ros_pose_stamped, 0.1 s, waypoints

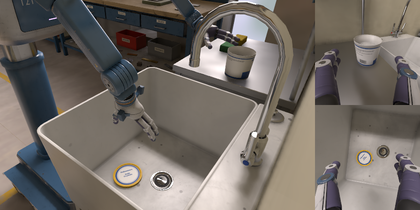R 586 5 807, -10 29 -95, 98 20 -4, 126, tips 0 -75 145, 12 74 146, -12 74 147. L 642 532 961, 88 -42 -22, -43 -90 0, 126, tips 0 75 145, 12 -74 147, -12 -74 147. Camera 989 -414 1297, -49 66 -57, 80 60 1
right_pose: {position: {x: 0.5858, y: 0.0045, z: 0.8066}, orientation: {x: -0.626, y: -0.764, z: -0.080, w: 0.132}}
right_gripper: {position: 0.1261}
right_thumb: {thumb_x: 0.0000, thumb_y: -0.0751, thumb_z: 0.1452}
right_index: {index_x: 0.0115, index_y: 0.0738, index_z: 0.1464}
right_middle: {middle_x: -0.0115, middle_y: 0.0736, middle_z: 0.1465}
left_pose: {position: {x: 0.6417, y: 0.5323, z: 0.9612}, orientation: {x: 0.760, y: -0.174, z: 0.610, w: 0.138}}
left_gripper: {position: 0.1261}
left_thumb: {thumb_x: 0.0000, thumb_y: 0.0755, thumb_z: 0.1453}
left_index: {index_x: 0.0115, index_y: -0.0739, index_z: 0.1466}
left_middle: {middle_x: -0.0115, middle_y: -0.0739, middle_z: 0.1467}

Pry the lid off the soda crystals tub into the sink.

right_pose: {position: {x: 0.5990, y: 0.0119, z: 0.8848}, orientation: {x: -0.596, y: -0.784, z: -0.082, w: 0.154}}
right_thumb: {thumb_x: 0.0000, thumb_y: -0.0758, thumb_z: 0.1453}
right_index: {index_x: 0.0115, index_y: 0.0732, index_z: 0.1464}
right_middle: {middle_x: -0.0115, middle_y: 0.0737, middle_z: 0.1471}
left_pose: {position: {x: 0.6421, y: 0.5322, z: 0.9608}, orientation: {x: 0.759, y: -0.177, z: 0.610, w: 0.144}}
left_thumb: {thumb_x: 0.0000, thumb_y: 0.0754, thumb_z: 0.1454}
left_index: {index_x: 0.0115, index_y: -0.0752, index_z: 0.1465}
left_middle: {middle_x: -0.0115, middle_y: -0.0740, middle_z: 0.1466}
